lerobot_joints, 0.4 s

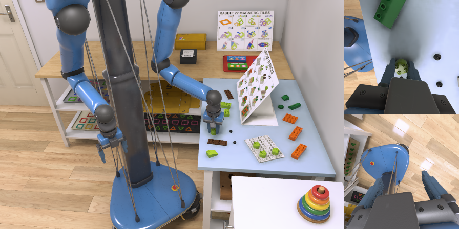R joints -2 -42 128 0 -86 2, 180 -212 863, 0 0 -100, 0 -100 0, 94. L joints 20 -24 104 -8 -82 107, 243 306 779, -8 12 -99, 81 58 1, 31. Torso joints 775. Base. Camera 1100 -466 1756, -68 42 -60, 55 83 -5
{"right_j1.pos": -2.0, "right_j2.pos": -41.9, "right_j3.pos": 128.1, "right_j4.pos": 0.0, "right_j5.pos": -86.2, "right_j6.pos": 2.0, "right_grip.pos": 100, "left_j1.pos": 19.7, "left_j2.pos": -24.2, "left_j3.pos": 104.0, "left_j4.pos": -7.8, "left_j5.pos": -81.8, "left_j6.pos": 107.2, "left_grip.pos": 33, "t1.pos": 775.0, "forward.pos": 0.0, "left.pos": 0.0, "turn_left.pos": 0.0}

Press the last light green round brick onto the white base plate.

{"right_j1.pos": -1.9, "right_j2.pos": -41.9, "right_j3.pos": 128.1, "right_j4.pos": 0.0, "right_j5.pos": -86.2, "right_j6.pos": 1.9, "right_grip.pos": 100, "left_j1.pos": 19.9, "left_j2.pos": -24.4, "left_j3.pos": 107.9, "left_j4.pos": -7.8, "left_j5.pos": -85.4, "left_j6.pos": 106.5, "left_grip.pos": 0, "t1.pos": 775.0, "forward.pos": 0.0, "left.pos": -0.1, "turn_left.pos": 0.0}
